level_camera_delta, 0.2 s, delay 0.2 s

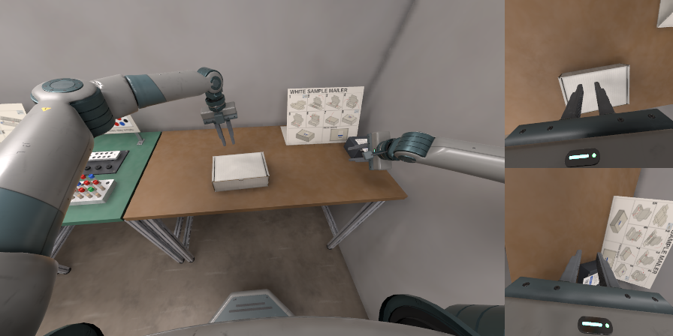R 430 495 530, -5 73 68, -7 -68 73, 36. L -105 470 585, 14 99 2, 98 -14 13, 28. Base. Head -4 47. Camera 643, 0 74 67, 100 0 0

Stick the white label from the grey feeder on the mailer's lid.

R627503521530501503500 L500500500 B500500500
